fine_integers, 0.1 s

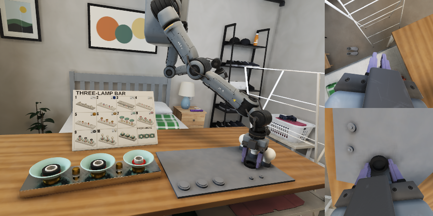R 533 -366 28, 0 0 -100, -86 50 0, 53. L 438 301 271, 48 13 -87, -4 -98 -17, 14. Base. Camera 292 -1194 446, -22 94 -26, 97 24 8
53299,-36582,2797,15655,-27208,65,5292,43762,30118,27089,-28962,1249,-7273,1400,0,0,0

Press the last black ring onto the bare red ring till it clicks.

53273,-36539,3197,15662,-27216,64,4426,43763,30117,27091,-28962,1249,-7272,1400,3,7,1
